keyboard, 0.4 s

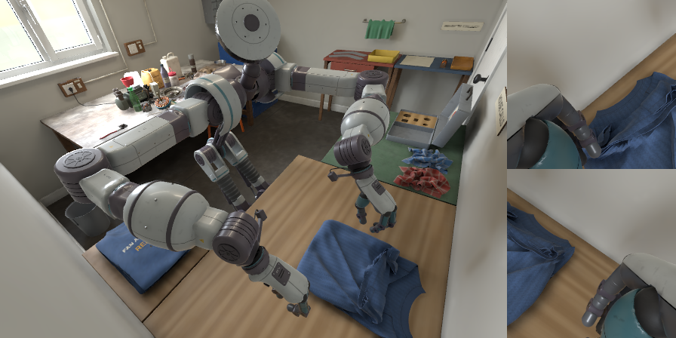R 35 652 266, -2 100 5, 85 4 -53, 16, tips 21 40 153, 30 76 154, 6 77 154. L 325 651 484, -1 100 0, -69 0 73, 16, tips 21 -40 153, 30 -76 154, 6 -77 155. Base. Camera 797, -5 63 77, 100 8 0

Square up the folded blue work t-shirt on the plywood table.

R> d23 f12 w9
